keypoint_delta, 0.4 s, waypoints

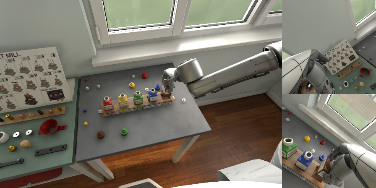R 140 548 488, 0 100 0, -22 0 98, 38, tips 14 21 134, 26 75 135, 7 76 135, -11 47 60. L -588 176 184, 0 100 0, 23 0 -97, 104, tips 9 10 133, 25 -112 135, 7 -113 135, -11 -113 131. Base. Head -13 51. Camera 657, 0 78 63, 100 0 0

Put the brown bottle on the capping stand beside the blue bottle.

R499502499497501514503501487t501521495i499489497m499490497r500499500 L500500499501500501501499501 B500500500
